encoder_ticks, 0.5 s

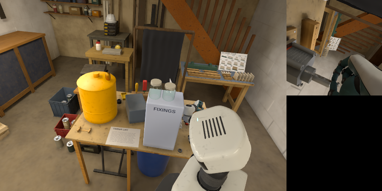R joints -4 60 61 -16 -71 26, 214 -837 206, -72 -61 -32, 64 -76 0, 0, tips 18 38 106, 20 51 108, 6 45 63, -10 43 56, -22 42 51. Torso joints 410. Base. Camera 16 314 1038, 48 -66 -57, -78 -62 5
2006,2727,2737,1871,1235,2346,0,18,38,106,20,51,108,6,45,63,-10,43,56,-22,42,51,410,0,0,2048

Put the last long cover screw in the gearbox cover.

2036,2704,2684,1813,1270,2356,0,20,44,103,20,46,104,6,44,63,-10,44,55,-22,42,51,410,0,0,2048
